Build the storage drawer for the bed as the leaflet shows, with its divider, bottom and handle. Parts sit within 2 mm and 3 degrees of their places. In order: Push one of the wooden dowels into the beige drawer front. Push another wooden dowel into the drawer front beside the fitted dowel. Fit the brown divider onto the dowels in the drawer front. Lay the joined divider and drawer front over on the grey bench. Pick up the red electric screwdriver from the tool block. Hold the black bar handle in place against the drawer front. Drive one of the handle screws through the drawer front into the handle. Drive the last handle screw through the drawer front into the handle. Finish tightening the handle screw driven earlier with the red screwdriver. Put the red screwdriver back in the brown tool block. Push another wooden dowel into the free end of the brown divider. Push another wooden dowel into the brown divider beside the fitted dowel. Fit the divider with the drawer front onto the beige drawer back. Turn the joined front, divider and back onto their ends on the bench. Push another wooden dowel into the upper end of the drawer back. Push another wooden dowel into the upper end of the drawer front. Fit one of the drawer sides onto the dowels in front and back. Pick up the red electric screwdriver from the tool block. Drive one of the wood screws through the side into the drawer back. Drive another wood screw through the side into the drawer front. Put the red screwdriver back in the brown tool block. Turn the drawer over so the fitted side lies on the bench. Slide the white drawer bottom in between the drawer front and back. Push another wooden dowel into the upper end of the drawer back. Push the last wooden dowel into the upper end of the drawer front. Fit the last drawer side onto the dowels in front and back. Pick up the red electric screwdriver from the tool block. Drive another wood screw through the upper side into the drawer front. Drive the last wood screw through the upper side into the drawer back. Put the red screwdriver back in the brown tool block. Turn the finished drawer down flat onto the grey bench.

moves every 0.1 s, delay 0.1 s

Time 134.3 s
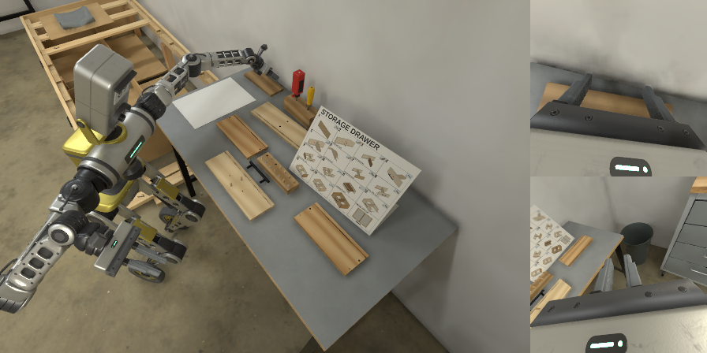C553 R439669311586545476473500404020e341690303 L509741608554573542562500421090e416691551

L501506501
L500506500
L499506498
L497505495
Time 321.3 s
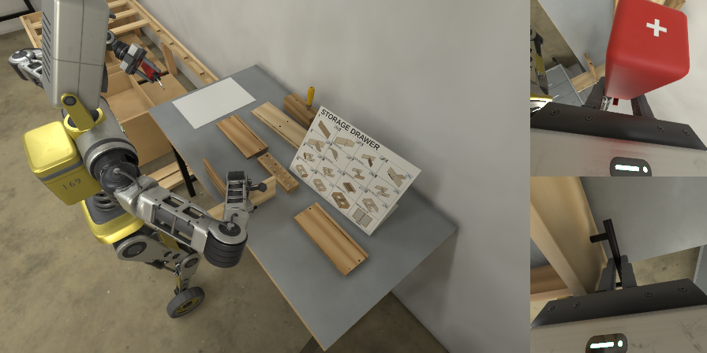C553 R477737384500600500555500417011e477651319 L391677511579551467561432542042e287650489

L502500506
hold
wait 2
R499500500 B500500499
L501499500 B501500497
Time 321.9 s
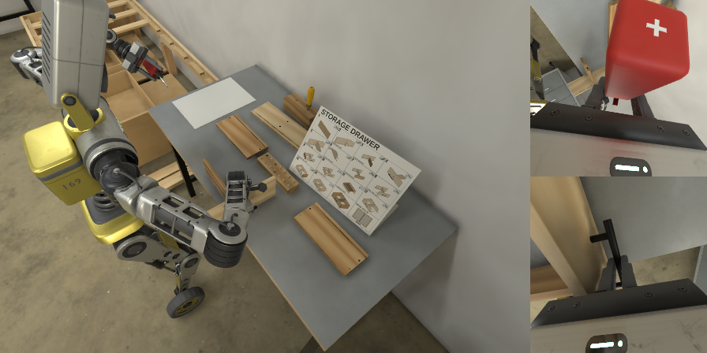C553 R477737384500600500555500417011e477651319 L391677512580551468560432542042e288650490

R497500500500499500500 L503499500 B503500494
R496500500 L504500499 B505500491
R495500500500498500500 L505500499500501500500 B506500489
R495500501 L505499499 B507500487
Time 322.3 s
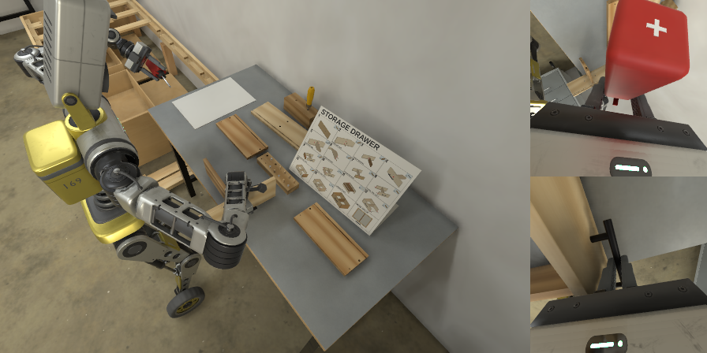C553 R477737383500600500554500416011e477651317 L396677513579551466561432541042e292650494

R494500502500498500500 L504499499501501500500 B508500485
R494500503500497500500 L504499499501501500500 B509500483
R494500504500496499500 L504499499 B510500481
R493500505500496499500 L503499499500501500500 B510499480
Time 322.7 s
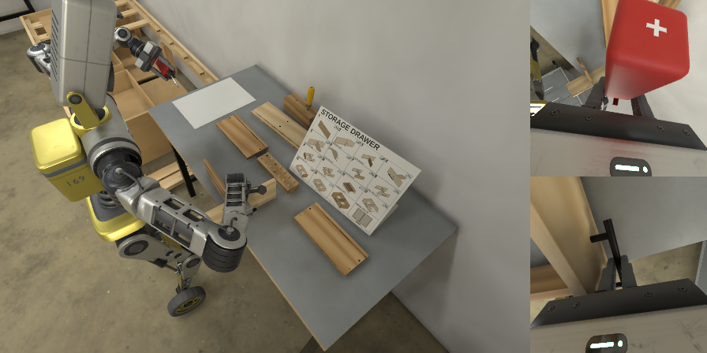C553 R477737381500600500553500415011e477652316 L407677513577551461564432537042e302650501

R492500506500496500500 L503500499 B511499479
R492500507500496500500 L503499498 B512500478
R492500508500496500500 L502499499501501500500 B512500477
R492500509500496500500 L501500500 B512500476
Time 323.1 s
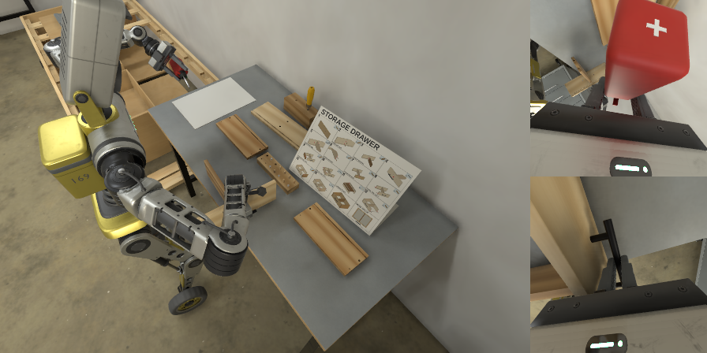C553 R477737380500600500552500415011e478652314 L420677512574551456566432532042e314650509

R491500509500496500500 L501499499 B512500476
R491500509500495500500 L501499499500500500500 B512500476
R491500510500495500500 B512499476
R491500510500495500500 L499499500 B512499477
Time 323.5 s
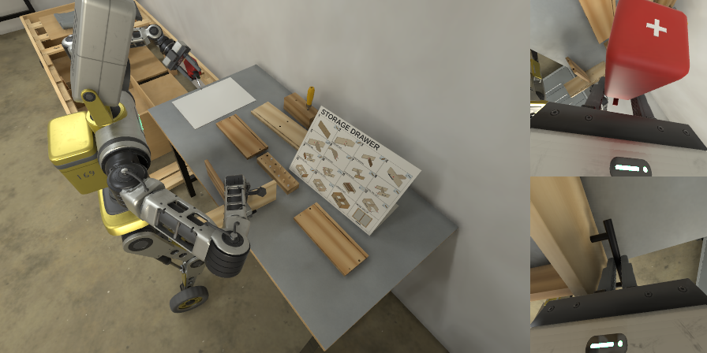C553 R477737380500600500552500414011e479653314 L433677511570551450568432526042e328650516

R492500510500495500500e508499513 B512500478
R493500510500495500500 L498499501 B511500479
R493500511500495500500 L497499502 B510500481
R494500510500495500500 L497499501500499500500 B509500482
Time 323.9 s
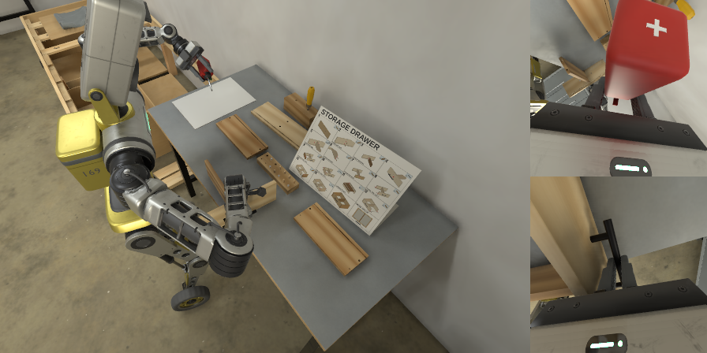C553 R477737380500600500552500414011e481653314 L444677510566551446570432522042e339650521

R495500510500496500500 L497499501 B509500484
R496500510500496500500 L497500502 B508500486
R497500509500497500500 L497500502501499500500 B507500488
R497500508501497500500 L497500502 B505500490
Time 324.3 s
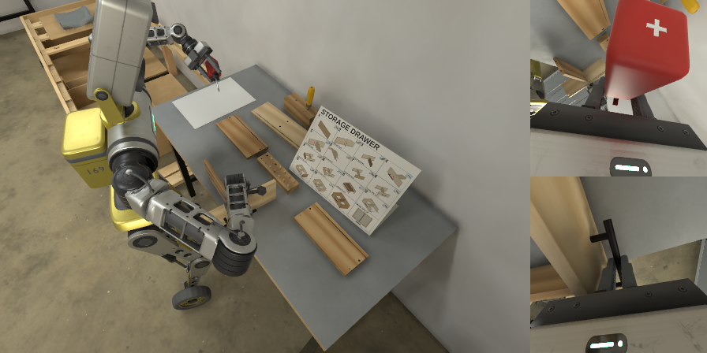C553 R477737381500600500553500415011e483654316 L451677509564551443571432519042e346650523

R498500507501498500500 L496499502500499500500 B504500492
R499500506500498500500 L496499502500499500500 B502500495
R500500505 L496499502
R501500504501499500500 L495499502500499499500
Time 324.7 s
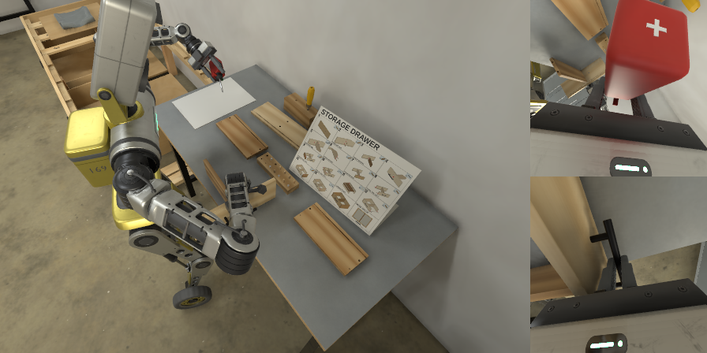C553 R477737382500600499554500416011e484654317 L453677509564551443571432519042e348650523

R501500503501499500500 L496499502
R501500502 L498499502500499500500
hold
L499500501
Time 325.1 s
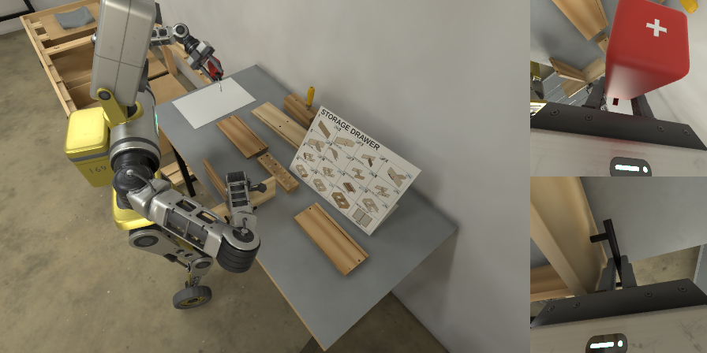C553 R477737383500600500555500417011e484654317 L452677510565551444571432520042e346650522

L499500500501500500500
hold
hold
R500500500500500500500 L501500500501500500500
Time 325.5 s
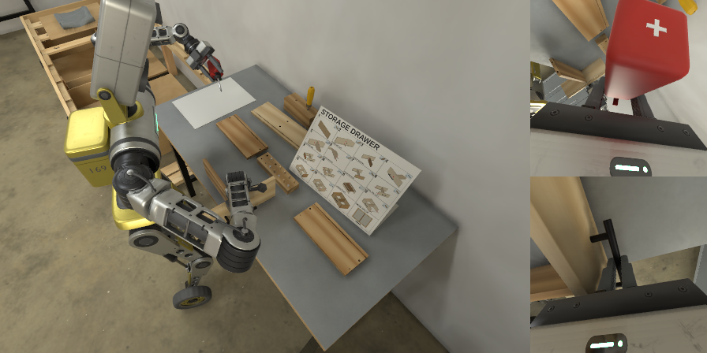C553 R477737383500600500555500417011e484654317 L452677510565551444571432520042e346650522

L508501502505500499500
L518504505510500497500
L533508509518500495500
L546511512525501493500
